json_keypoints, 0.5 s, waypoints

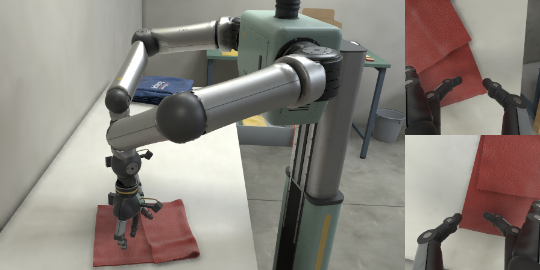R 493 -138 878, 0 -1 -100, -26 96 -1, 38, tips 0 -29 145, 23 102 129, 0 27 146, -23 102 130. L 499 121 883, 0 1 -100, 50 87 1, 38, tips 0 28 145, 23 -101 130, 0 -27 147, -23 -103 129. Base. Camera 548 1070 1625, -23 -88 -41, -97 23 5
{"right": {"points": [493.2, -137.0, 998.2, 500.5, -166.0, 878.4, 485.2, -109.8, 878.0], "thumb": [0.0, -28.7, 144.6], "index": [23.0, 102.4, 129.4], "middle": [0.0, 27.2, 146.3], "ring": [-23.0, 102.2, 129.6]}, "left": {"points": [498.9, 119.7, 1002.6, 513.5, 146.3, 883.0, 484.9, 96.2, 882.3], "thumb": [0.0, 28.3, 144.5], "index": [23.0, -101.2, 130.5], "middle": [0.0, -27.1, 146.7], "ring": [-23.0, -102.5, 129.0]}, "base": [0.0, 0.0, 0.000]}

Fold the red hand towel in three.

{"right": {"points": [570.3, -133.7, 970.4, 564.5, -162.9, 850.6, 574.4, -105.4, 850.3], "thumb": [0.0, -28.5, 144.5], "index": [23.0, 102.6, 129.4], "middle": [0.0, 27.1, 146.3], "ring": [-23.0, 102.6, 129.4]}, "left": {"points": [582.2, 95.0, 973.5, 587.3, 125.1, 853.9, 578.8, 67.8, 853.1], "thumb": [0.0, 28.2, 144.6], "index": [23.0, -102.1, 129.3], "middle": [0.0, -27.0, 146.8], "ring": [-23.0, -102.8, 128.8]}}
